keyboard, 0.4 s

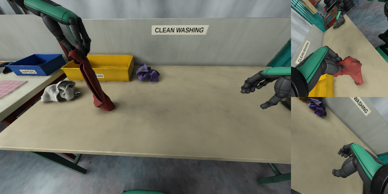R 376 233 245, -1 100 0, -5 0 100, 59, tips 15 10 124, 21 84 126, 4 84 126, -12 85 122, -28 87 109. L -210 106 322, 9 100 0, -99 9 -9, 3, tips 16 -36 126, 22 -54 127, 3 -54 126, -13 -48 122, -28 -49 109. Base. Head 3 32. Camera 1234, -1 68 73, 100 1 0

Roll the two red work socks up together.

R> x1 L> d27 f27 w2 q1 j2 x3
